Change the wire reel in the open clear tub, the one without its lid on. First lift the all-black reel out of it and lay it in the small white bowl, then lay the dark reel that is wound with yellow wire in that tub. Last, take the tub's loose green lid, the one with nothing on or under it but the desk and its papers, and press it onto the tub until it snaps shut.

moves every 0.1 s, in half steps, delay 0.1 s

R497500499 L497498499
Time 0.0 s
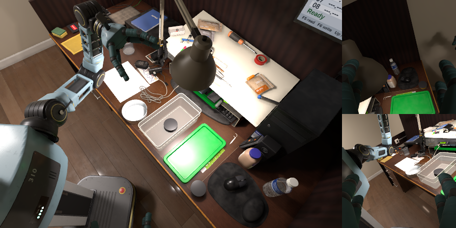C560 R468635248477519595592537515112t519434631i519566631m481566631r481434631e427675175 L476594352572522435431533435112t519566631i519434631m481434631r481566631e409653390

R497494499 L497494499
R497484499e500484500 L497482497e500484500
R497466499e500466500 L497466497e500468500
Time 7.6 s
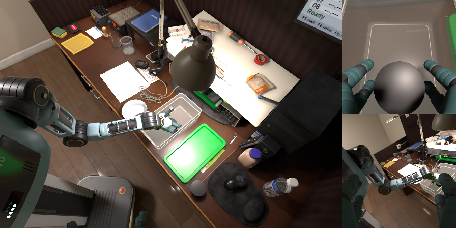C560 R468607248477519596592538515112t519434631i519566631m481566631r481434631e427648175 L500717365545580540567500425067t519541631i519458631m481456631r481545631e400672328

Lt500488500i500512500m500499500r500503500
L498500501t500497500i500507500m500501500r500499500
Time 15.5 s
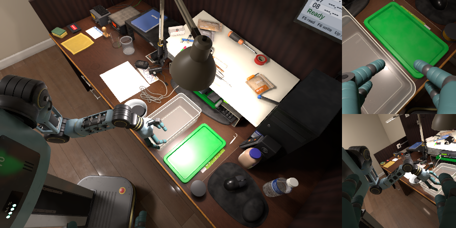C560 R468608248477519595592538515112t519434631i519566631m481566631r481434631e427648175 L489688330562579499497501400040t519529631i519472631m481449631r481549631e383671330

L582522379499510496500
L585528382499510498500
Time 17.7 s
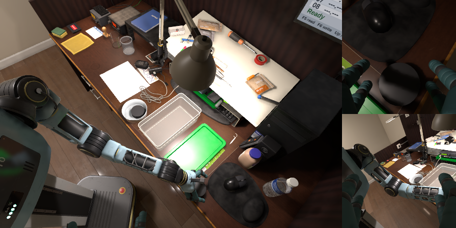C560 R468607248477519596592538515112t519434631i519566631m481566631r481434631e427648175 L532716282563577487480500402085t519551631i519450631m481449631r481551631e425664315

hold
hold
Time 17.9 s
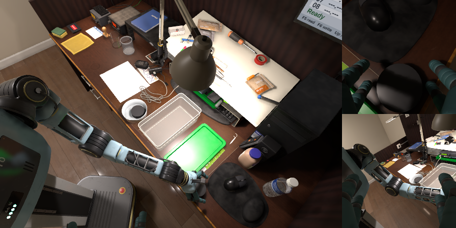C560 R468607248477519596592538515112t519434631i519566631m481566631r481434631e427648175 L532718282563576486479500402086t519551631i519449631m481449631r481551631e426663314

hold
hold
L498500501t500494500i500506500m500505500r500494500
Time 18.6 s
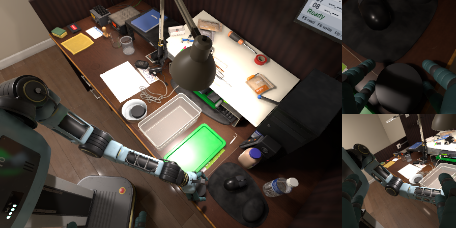C560 R468607248477519596592538515112t519434631i519566631m481566631r481434631e427648175 L532718282563576486479500402061t519539631i519461631m481459631r481541631e426663314

L499498503t500499500i500501500m500501500r500498500
L499496503t500498499i500506499m500509499r500491499
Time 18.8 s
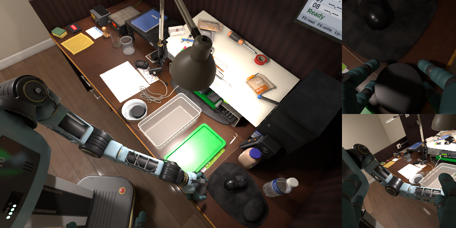C560 R468607248477519596592538515112t519434631i519566631m481566631r481434631e427648175 L532718282563576486479500402051t519533631i519466631m481460632r481541631e426663314

L499492503t500493498i500515497m500520497r500479497
L494478502t500484496i500526493m500531493r500468493
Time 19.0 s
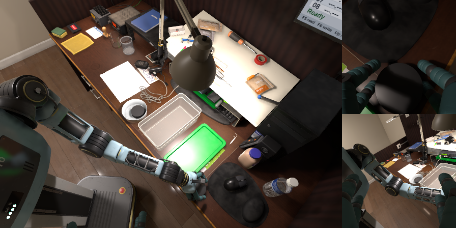C560 R468608248477519596592538515112t519434631i519566631m481566631r481434631e427648175 L533718282563577486479500402046t519532630i519470630m481460631r481540631e426663314

L490458506502500499500t500486497i500523494m500531493r500468493
L479440523502494499500i500513496m500531493
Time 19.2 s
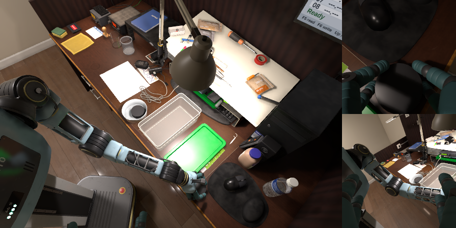C560 R468608248477519596591538515112t519434631i519566631m481566631r481434631e427648175 L532716282563577487479500402018t519521628i519487626m481461631r481539631e425664315

L468428544501484502500t500498500i500503499m500530493
L456426568501474502500t500503501i500495502m500526495r500474495e453524518
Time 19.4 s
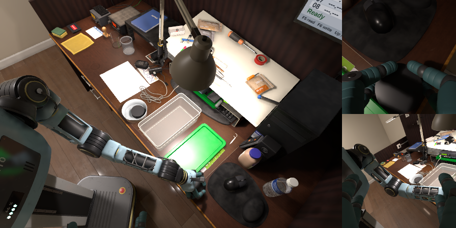C560 R468607248477519596592538515112t519434631i519566631m481566631r481434631e427648175 L530711285563577489482500402012t519519628i519491625m481460631r481539631e422665315

L449426586501468502500t500506502i500491504m500522497r500478497
L443430597501464502500t500508502i500489504m500518498r500481498
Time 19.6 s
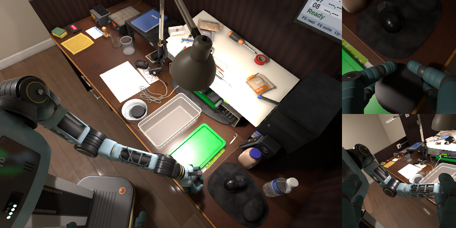C560 R468608248477519596592538515112t519434631i519566631m481566631r481434631e427648175 L526705291563577494490500400019t519522629i519487627m481460631r481539631e418667317

L441432602501462502500m500517498r500482498
L439434605501460502500t500502500i500497500m500519497r500480497
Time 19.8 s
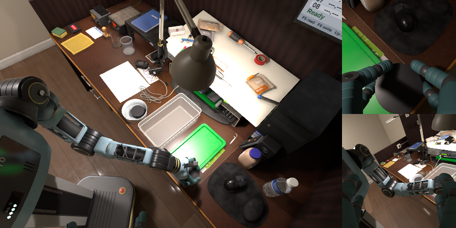C560 R468607248477519595592538515112t519434631i519566631m481566631r481434631e427648175 L522700299563577500500500400029t519526630i519481629m481460631r481539631e413669318

L440436606501458502500t500495499i500507498m500527495r500473495
L439442609501458502500t500492498i500511496m500530494r500469494
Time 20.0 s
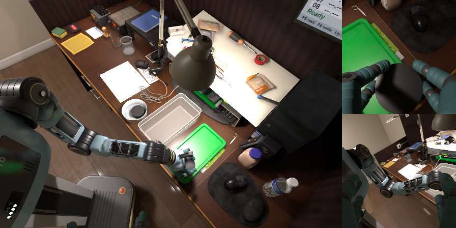C560 R468607248477519596592538515112t519434631i519566631m481566631r481434631e427648175 L517695308563578507511500401028t519525629i519481629m481460631r481539631e409670319

L437448610501458502500t500493498i500510496m500531493r500468493
L434458613499458503500t500498499i500504498m500529494r500470493e465506514
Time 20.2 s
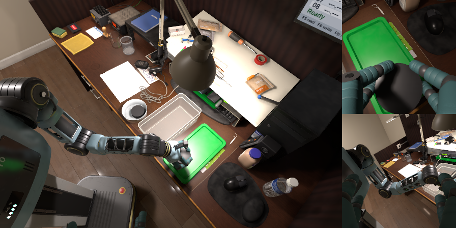C560 R468607248477519596592538515112t519434631i519566631m481566631r481434631e427648175 L512690317561578514522500402015t519520628i519489626m481460631r481539631e406671319

L433468616499458503500t500503501i500497501m500526495r500474495
L432480618499456503500t500506501i500492503m500522496r500478496
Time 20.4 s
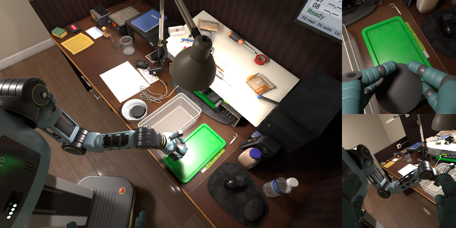C560 R468607248477519596592538515112t519434631i519566631m481566631r481434631e427648175 L507688326559578520533500405015t519520628i519489626m481460631r481539631e403671320

L431488616501456502500t500506501i500491503m500520497r500480497
L429496617501456504500t500504501i500493502m500519497r500481497
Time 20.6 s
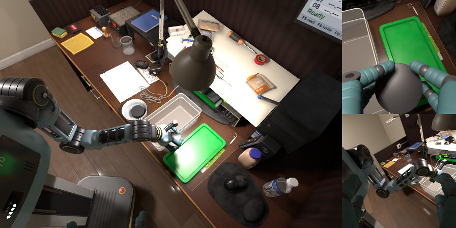C560 R468607248477519595592538515112t519434631i519566631m481566631r481434631e427648175 L502687335556579526543499410025t519524629i519484628m481460631r481539631e400672321

L430500614500456504500t500498500i500501500m500525496r500475496e470502511
L437502603499460503500t500494499i500508497m500530494r500471494e476502511
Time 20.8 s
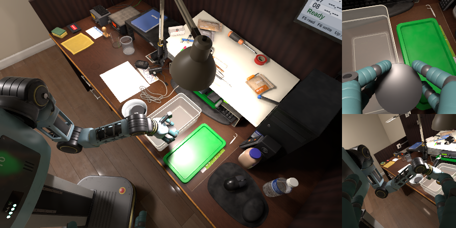C560 R468607248477519596592538515112t519434631i519566631m481566631r481434631e427648175 L496687344552579533554500416028t519525629i519481628m481460631r481539631e397672322

L446502587501466502500t500493499i500510497m500531494r500469493e482502509
L463502559501476502500t500496499i500506498r500470493e490500506
